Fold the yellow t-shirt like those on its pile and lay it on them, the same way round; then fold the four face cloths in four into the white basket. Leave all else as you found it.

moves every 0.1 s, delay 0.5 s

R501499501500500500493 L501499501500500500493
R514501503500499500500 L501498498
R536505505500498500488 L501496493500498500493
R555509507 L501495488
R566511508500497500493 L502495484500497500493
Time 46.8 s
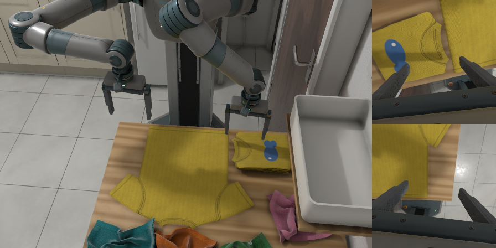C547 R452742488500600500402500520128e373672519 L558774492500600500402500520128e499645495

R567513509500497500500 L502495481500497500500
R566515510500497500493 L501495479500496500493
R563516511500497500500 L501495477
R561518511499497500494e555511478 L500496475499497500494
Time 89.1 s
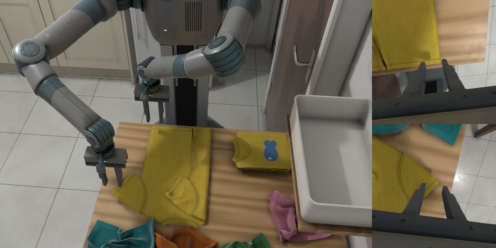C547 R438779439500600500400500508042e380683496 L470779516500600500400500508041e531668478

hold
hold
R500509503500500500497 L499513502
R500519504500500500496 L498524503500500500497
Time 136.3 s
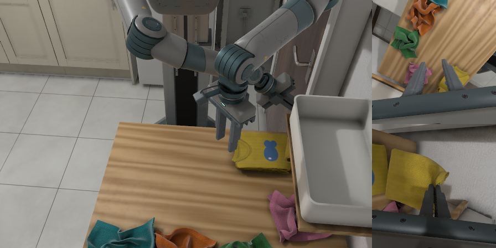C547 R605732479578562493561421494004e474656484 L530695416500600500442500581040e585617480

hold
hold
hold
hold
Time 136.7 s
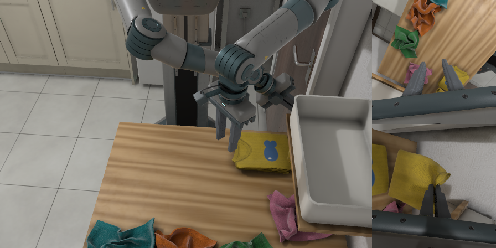C547 R604732480578562493561421494004e473656484 L530695416500600500442500581040e585617480

hold
hold
hold
hold
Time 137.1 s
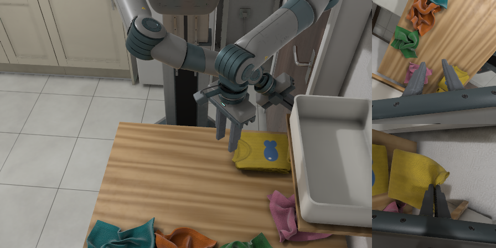C547 R604732480578562493561421494004e473656484 L530695416500600500442500582040e585617480

hold
hold
hold
hold
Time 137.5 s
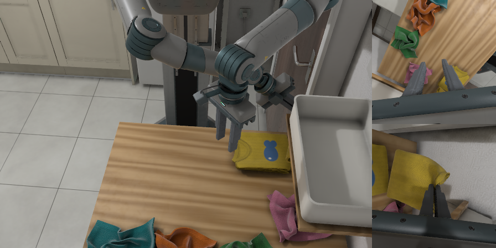C547 R604732480578562493561421494004e473656484 L530695416500600500442500581040e585617480

hold
hold
hold
hold
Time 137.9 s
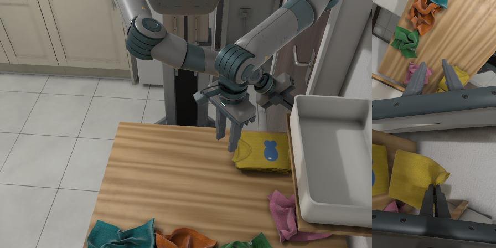C547 R604732480578562493561421494004e473656484 L530695416500600500442500581040e585617480

hold
hold
hold
hold
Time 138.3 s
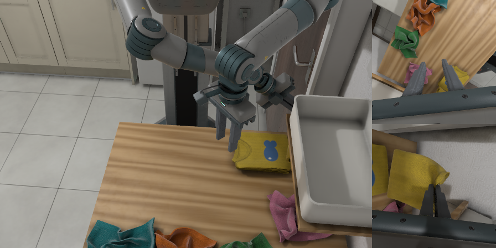C547 R604732480578562493561421494004e473656484 L530695416500600500442500581040e585617480

hold
hold
hold
R499500502
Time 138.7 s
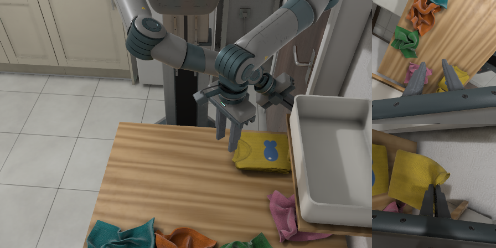C547 R604732480578562493561421494004e473656484 L530695416500600500442500581040e585617480

R499506503500495500500
R499511502499491500500
R500510498498490499500
R499509499499491499500e533462510 Le496503498
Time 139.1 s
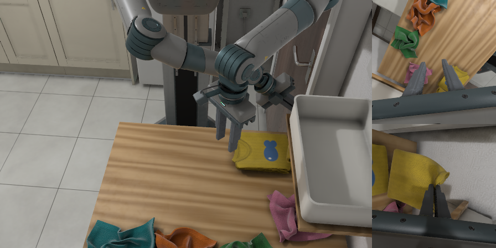C547 R604732480578562493561421494004e473656484 L530695416500600500442500581040e585617480

R498506501500492500500e525476509 Le496503498
R496507504500492501500e515491506 Le496503498
R495510505500493502500e507503504
R494515503500494502500
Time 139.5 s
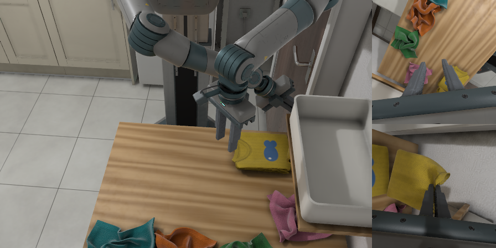C547 R604734480579562498562421498004e476653485 L530695416500600500442500581040e585617480

R494517502500495501500
R495517502500496500500
R494515502
R489514502
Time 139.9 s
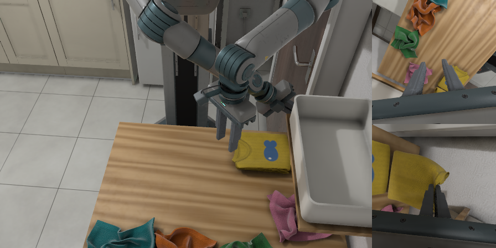C547 R605736480579561504561421503004e483644487 L530695416500600500442500581040e585617480

R482513502500501500500
R475512503500503500500
R472513504500503500500
R471514504500503501500
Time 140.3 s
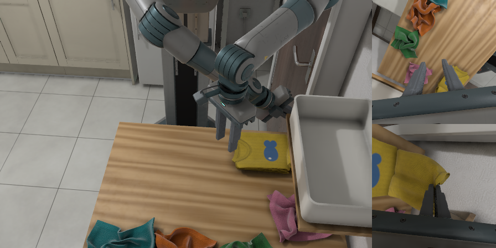C547 R603742480578562509561421507004e484648488 L530695416500600500442500582040e585616480

R472515505500503502500
R472517505499503503500
R471518504499503503500
R471519504499502503500
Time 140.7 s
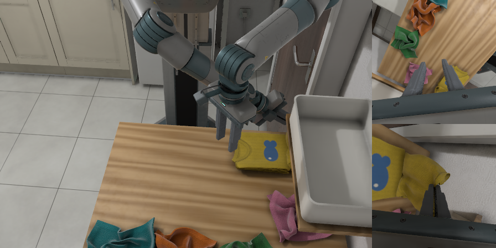C547 R598747480578562508562421506004e480652486 L530695416500600500442500582040e585616480

R471520504500503503500
R471521505500503504500
R470522504500503504500
R470523504500503504500
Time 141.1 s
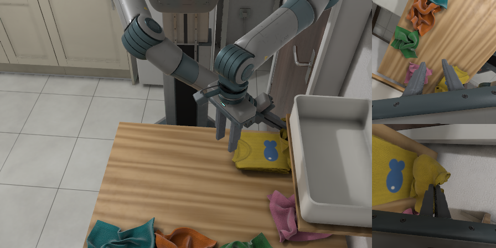C547 R589752481577563504563423504004e472655484 L530695416500600500442500581040e585616480

R469525503500503504500
R470526504500503504500
R471525503500503505500
R473524504500502505500
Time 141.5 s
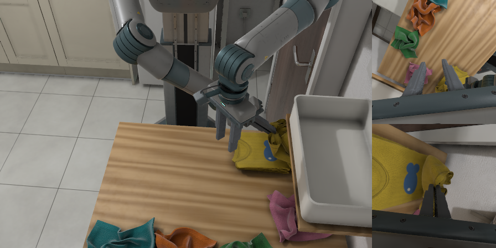C547 R580759482575566502566425501004e465659483 L530695416500600500442500581040e585616480

R474524503500502506500
R475524503500502506500
R475524503500502506500
R476524503500502505500e493511500
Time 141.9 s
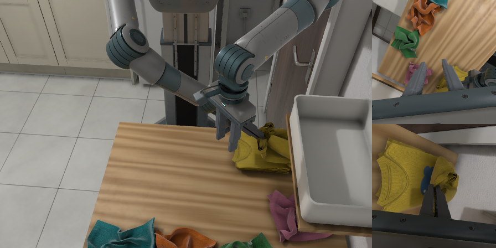C547 R570767483572569499569428499004e460663482 L530695416500600500442500582040e585616480

R479521502500502505500
R486513502
hold
hold
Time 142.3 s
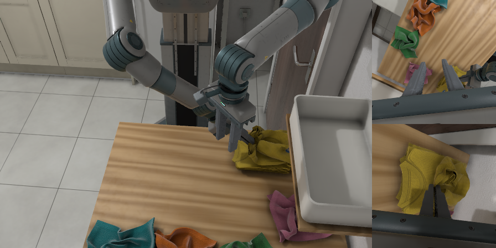C547 R562775483568574498574432497004e457665482 L530695416500600500442500582040e585616480

hold
hold
hold
R500501501
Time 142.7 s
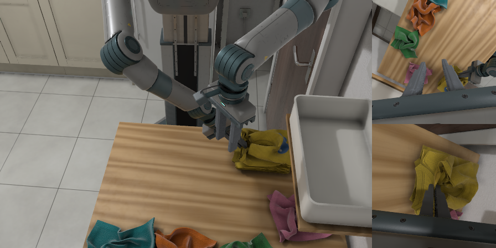C547 R557781484565576496576435496004e455668482 L530695416500600500442500581040e585617480

hold
hold
hold
hold
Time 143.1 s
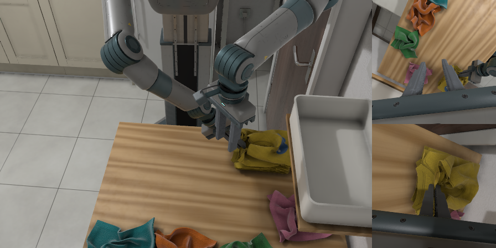C547 R556782484564577496577436496004e455668482 L530695416500600500442500582040e585617480

hold
hold
hold
hold
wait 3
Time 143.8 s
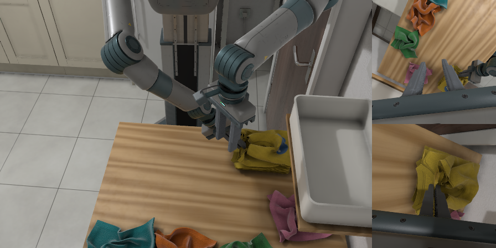C547 R556782484564577496577436496004e455668482 L530695416500600500442500582040e585617480

hold
hold
hold
hold
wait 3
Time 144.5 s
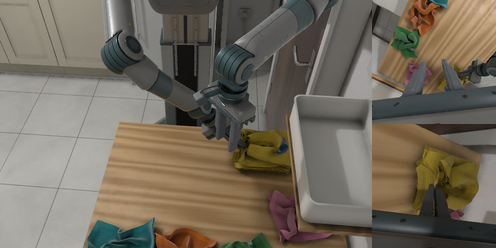C547 R556782484564577496577436496004e455668482 L530695416500600500442500582040e585617480

hold
hold
hold
hold
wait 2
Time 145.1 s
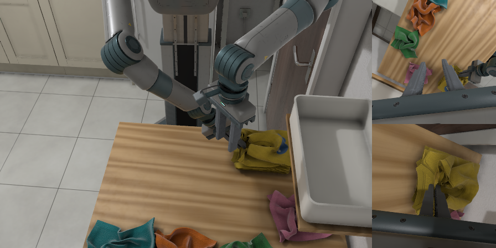C547 R556782484564577496577436496004e455668482 L530695416500600500442500581040e585617480

hold
hold
hold
hold
hold
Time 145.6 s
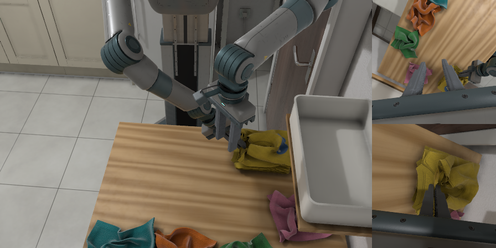C547 R556782484564577496577436496004e455668482 L530695416500600500442500581040e585617480

hold
hold
hold
hold
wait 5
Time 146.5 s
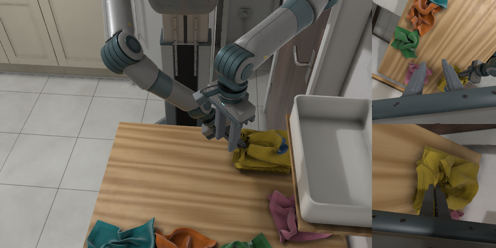C547 R556782484564577496577436496004e455668482 L530695416500600500442500582040e585617480

hold
hold
hold
hold
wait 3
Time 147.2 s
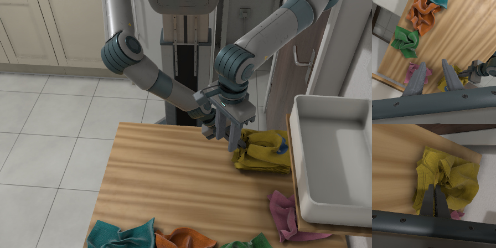C547 R556782484564577496577436496004e455668482 L530695416500600500442500581040e585617480

hold
hold
hold
hold
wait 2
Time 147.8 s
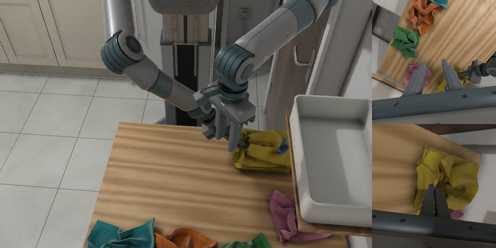C547 R556782484564577496577436496004e455668482 L530695416500600500442500581040e585617480

hold
hold
hold
hold
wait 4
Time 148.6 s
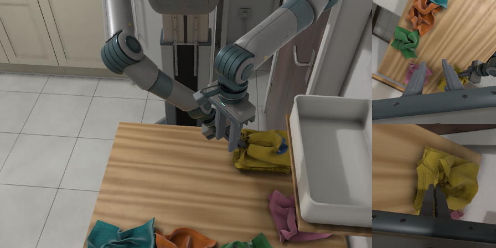C547 R556782484564577496577436496004e455668482 L530695416500600500442500581040e585617480

hold
R498499501500500501510
R498498501500500502520
R497497501500500503500
R495499502500500504503
R490499502500500505500
R483500503501500507504
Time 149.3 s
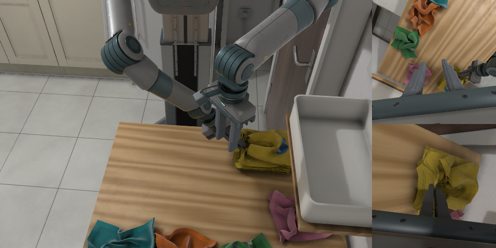C547 R556782484564577496577436496004e455668482 L530695416500600500442500581040e585617480

R478500503501500508500
R477500504501500509507
R481495502501500510500e523469500
R486490501501500512500e532463503
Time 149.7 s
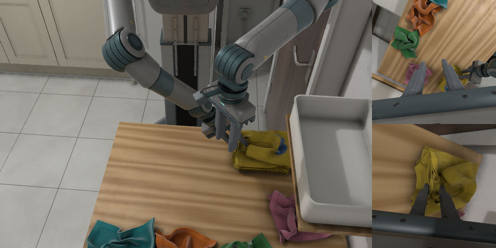C547 R555781484562578496578438496026e457665482 L530695416500600500442500581040e585617480

R492485500501500513500e534461505
R495481500500500513508e531463506
R496478500500500513500e531462508 Le496504498
R496475501501500512500e531459510
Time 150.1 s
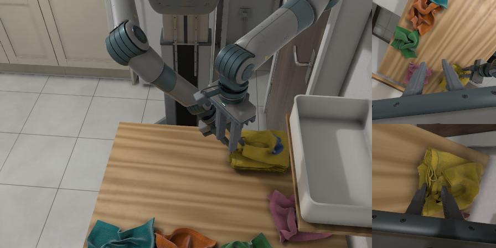C547 R550781484556583497583444495036e460658481 L530695416500600500442500581040e585617480

R497473499501500512503e533460512
R501471498501500512500e524467510
R507470498501500511500e511481505
R514469497501500510500e497497499
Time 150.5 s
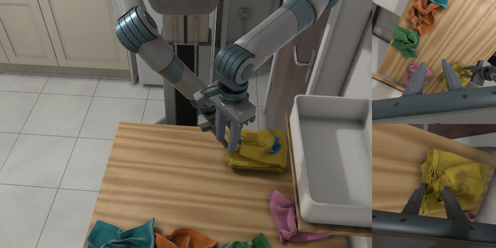C547 R546777484544590497590456495045e469647482 L530695416500600500442500582040e585617480

R516471496502500509500e487513494
R512479496e487515494
R506489498501500503503
hold
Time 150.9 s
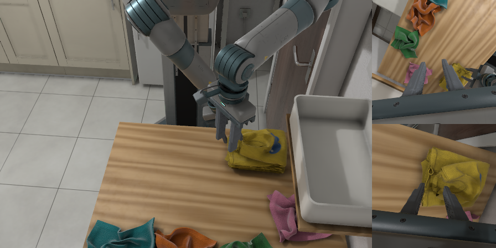C547 R546769483532595497595468494048e478634485 L530695416500600500442500582040e585617480

hold
hold
R499499502
hold
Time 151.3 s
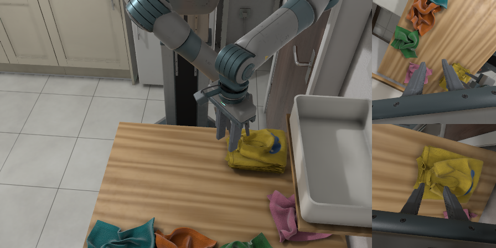C547 R551760481521598499598479494048e477634485 L530695416500600500442500581040e585617480

hold
hold
hold
hold
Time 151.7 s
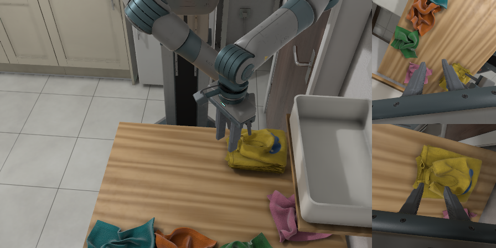C547 R552759481521598499598479494051e476634484 L530695416500600500442500582040e585617480

R499499501
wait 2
R499499501501506500496e493510497
R499499501503513499493e488515495
R499499502504518499500e484518494
R499499502505520498497e482521493
R499500502505521498500e481523494
R500500502504521498496e482523495
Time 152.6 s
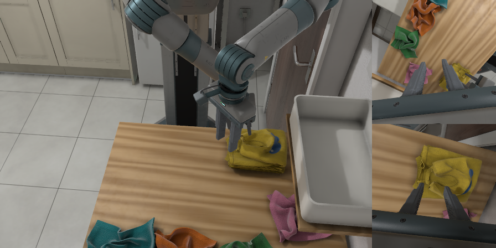C547 R552760481521598499598479494051e476634484 L530695416500600500442500582040e585617480

R500500502504521499500e484524496
R500499502504521499497e482526496
R500500503505521499500e481528497
R500500502505521498496e484528498
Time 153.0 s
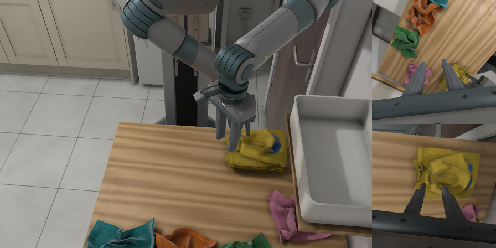C547 R552760481521598499595479478041e472638483 L530695416500600500442500581040e585616480

R500501502505520498500
R500502502504520498497
R500502503504520499500
R500501503504521499496
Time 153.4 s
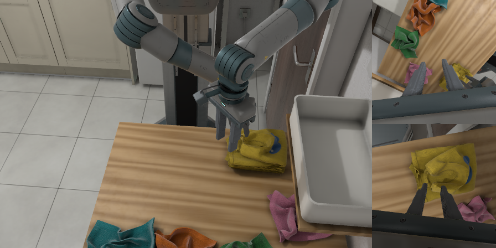C547 R552760481522597499587479455034e467645481 L530695416500600500442500582040e585617480

R500501503505521499500
R501501502505521498500
R501502502505521498500
R501502502505521498492
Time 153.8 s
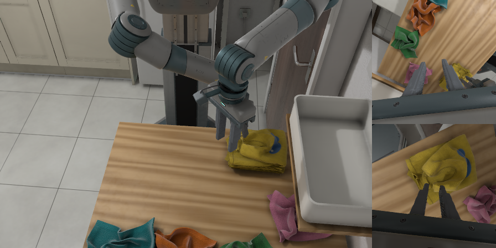C547 R552760481524597499574481435027e463652481 L530695416500600500442500582040e585616480

R502504503505521499500
R503505503505521499495
R505507503505522500500e505512503
R506509502505522499500e507512503
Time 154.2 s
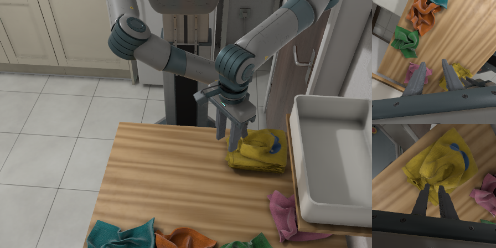C547 R553761482525597498556484419023e462654481 L530695416500600500442500581040e585617480

R508512502506522499500
R508513502506522499491
R507514502506522499500
R506514502505521500500
